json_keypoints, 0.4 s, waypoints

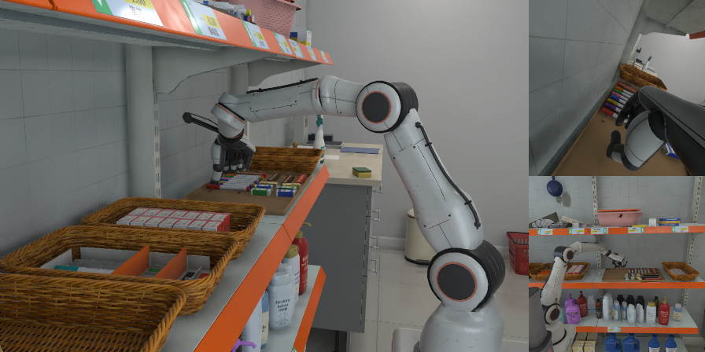R 691 -415 47, 26 -15 -95, 3 -99 17, 2, tips 24 49 155, 25 84 157, 9 61 105, -14 57 94, -30 56 84. Base. Camera 227 1009 357, 22 -96 -19, -97 -23 1
{"arm": {"points": [660.0, -396.7, 161.0, 690.9, -404.4, 44.7, 691.5, -426.1, 48.4], "thumb": [24.5, 49.3, 154.7], "index": [25.5, 84.2, 156.7], "middle": [9.3, 61.3, 105.0], "ring": [-14.2, 57.1, 93.9], "little": [-30.2, 55.6, 84.3]}, "base": [0.0, 0.0, 0.000]}

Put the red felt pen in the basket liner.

{"arm": {"points": [653.6, -471.1, 137.2, 689.5, -483.2, 22.9, 690.0, -504.7, 27.4], "thumb": [24.4, 49.5, 154.7], "index": [24.7, 84.4, 157.0], "middle": [9.2, 61.4, 105.3], "little": [-30.5, 55.5, 84.6]}}
